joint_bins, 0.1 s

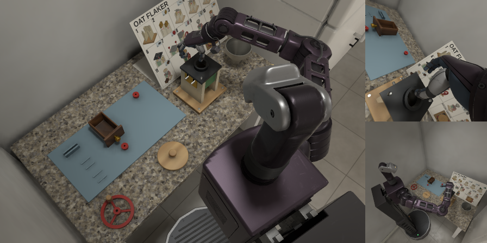R joints 65 54 -64 96 77 -60 -2, 551 -189 218, 1 -1 -100, 77 64 0, 53, tips 13 8 105, 20 73 105, 5 75 105, -9 34 55, -18 33 49. Torso joints 793. Base. Camera -40 212 1001, 42 -26 -87, -52 -85 0

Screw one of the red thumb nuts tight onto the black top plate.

128 116 124 124 114 128 144 151 128 135 128 128 124 128 128 123 128 129 129 127 128 128 128 128 128 128 128
